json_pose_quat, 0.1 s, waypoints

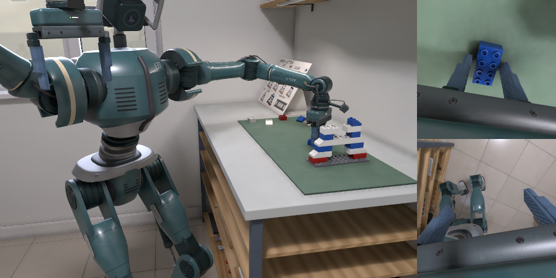R 315 -273 1194, 0 0 -100, 0 -100 0, 110. L 397 576 866, 0 0 -100, 2 -100 0, 45. Base. Camera 920 -541 1266, -67 68 -31, 72 69 -4
{"right": {"position": [0.315, -0.273, 1.194], "rotation": [0.000, -1.000, 0.000, 0.000], "gripper": 0.110}, "left": {"position": [0.397, 0.576, 0.866], "rotation": [0.001, -1.000, -0.008, 0.000], "gripper": 0.045}, "base": [0.000, 0.000, 0.000]}

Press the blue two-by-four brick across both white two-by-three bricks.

{"left": {"position": [0.397, 0.576, 0.863], "rotation": [0.001, -1.000, -0.008, -0.001], "gripper": 0.005}}
